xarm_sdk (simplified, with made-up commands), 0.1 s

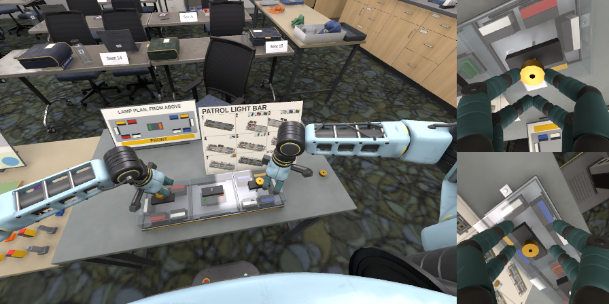R 377 -205 1000, -1 0 -100, -84 54 0, 46, tips 19 -31 131, 19 32 132, -19 31 131, -19 -31 131. L 414 180 989, 19 -6 -98, 33 95 0, 22, tips 19 18 130, 19 -20 131, -19 -6 126, -19 6 126. Base. Camera 128 -12 1531, 60 -9 -79, -15 -99 0
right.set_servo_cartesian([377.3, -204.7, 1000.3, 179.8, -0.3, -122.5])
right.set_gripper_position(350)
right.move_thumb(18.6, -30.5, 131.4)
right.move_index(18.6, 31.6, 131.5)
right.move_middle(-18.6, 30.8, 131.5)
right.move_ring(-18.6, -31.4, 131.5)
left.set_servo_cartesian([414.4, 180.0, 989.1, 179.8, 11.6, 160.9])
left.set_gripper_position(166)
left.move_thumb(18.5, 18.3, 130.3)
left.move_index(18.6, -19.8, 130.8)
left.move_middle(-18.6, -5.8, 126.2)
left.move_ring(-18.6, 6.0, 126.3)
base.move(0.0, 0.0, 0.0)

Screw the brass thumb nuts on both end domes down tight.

right.set_servo_cartesian([391.3, -169.6, 998.8, 179.6, 0.1, -89.7])
right.set_gripper_position(349)
right.move_thumb(18.6, -30.7, 131.4)
right.move_index(18.6, 31.5, 131.6)
right.move_ring(-18.6, -30.4, 131.1)
left.set_servo_cartesian([414.2, 180.3, 989.1, 180.0, 11.7, 160.8])
left.set_gripper_position(54)
left.move_thumb(18.5, 3.6, 125.4)
left.move_index(18.6, 4.1, 120.8)
left.move_middle(-18.6, 1.6, 121.9)
left.move_ring(-18.6, -2.1, 121.9)
